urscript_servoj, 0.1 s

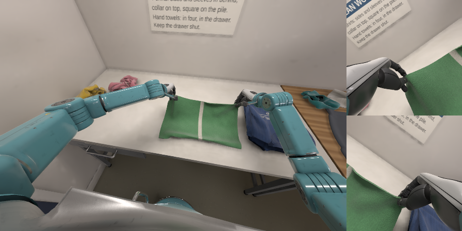R joints 42 26 -22 82 29 -57 21, 651 -255 942, 23 17 -96, 97 -1 23, 0, tips 15 39 125, 21 50 126, 3 49 127. L joints 68 29 -76 84 25 -52 69, 641 109 940, 23 -18 -96, -97 1 -24, 0, tips 16 -59 118, 22 -68 124, 5 -37 120. Torso joints 342. Base. Head 10 50. Camera 132 14 1394, 63 11 -77, 18 -98 0
servoj([0.7322, 0.4590, -0.3822, 1.4397, 0.5033, -1.0032, 0.3591]) # right
rq_move(255) # right
set_thumb([0.015, 0.039, 0.125]) # right
set_index([0.021, 0.050, 0.126]) # right
set_middle([0.003, 0.049, 0.127]) # right
servoj([1.1926, 0.5100, -1.3193, 1.4704, 0.4422, -0.9152, 1.2058]) # left
rq_move(255) # left
set_thumb([0.016, -0.059, 0.118]) # left
set_index([0.022, -0.068, 0.124]) # left
set_middle([0.005, -0.037, 0.120]) # left
set_torso([0.342])
set_base([0.000, 0.000, 0.0000])
set_head([0.1761, 0.8727])

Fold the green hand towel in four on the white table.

servoj([0.7683, 0.4164, -0.3986, 1.3001, 0.4901, -0.8940, 0.3155]) # right
set_thumb([0.020, 0.076, 0.104]) # right
set_index([0.018, 0.024, 0.112]) # right
set_middle([0.006, 0.034, 0.118]) # right
servoj([1.1777, 0.4550, -1.3167, 1.3319, 0.4118, -0.8172, 1.1868]) # left
set_thumb([0.020, -0.076, 0.107]) # left
set_index([0.021, -0.049, 0.118]) # left
set_middle([0.006, -0.035, 0.119]) # left
